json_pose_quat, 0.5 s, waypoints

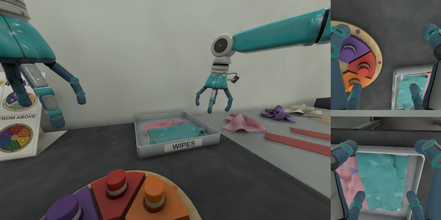R 602 -228 135, 13 3 -99, -84 53 -10, 98, tips 0 -56 124, 56 0 123, 0 56 123, -56 0 123. L 366 197 190, 16 5 -99, 52 85 12, 117, tips 0 66 123, 65 0 124, 0 -65 124, -65 0 123. Base. Camera 171 -6 240, 96 -6 -27, -7 -100 0
{"right": {"position": [0.602, -0.228, 0.135], "rotation": [0.065, -0.484, 0.872, -0.020], "gripper": 0.098, "thumb": [0.000, -0.056, 0.124], "index": [0.056, 0.000, 0.123], "middle": [0.000, 0.056, 0.123], "ring": [-0.056, 0.000, 0.123]}, "left": {"position": [0.366, 0.197, 0.190], "rotation": [0.071, 0.275, 0.958, 0.044], "gripper": 0.117, "thumb": [0.000, 0.066, 0.123], "index": [0.065, 0.000, 0.124], "middle": [0.000, -0.065, 0.124], "ring": [-0.065, 0.000, 0.123]}, "base": [0.000, 0.000, 0.000]}

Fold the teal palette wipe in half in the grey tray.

{"right": {"position": [0.602, -0.200, 0.117], "rotation": [0.080, -0.481, 0.873, -0.012], "gripper": 0.086, "thumb": [0.000, -0.051, 0.123], "index": [0.048, 0.000, 0.124], "middle": [0.000, 0.048, 0.124], "ring": [-0.047, 0.000, 0.124]}, "left": {"index": [0.066, 0.000, 0.123], "middle": [0.000, -0.065, 0.123]}}
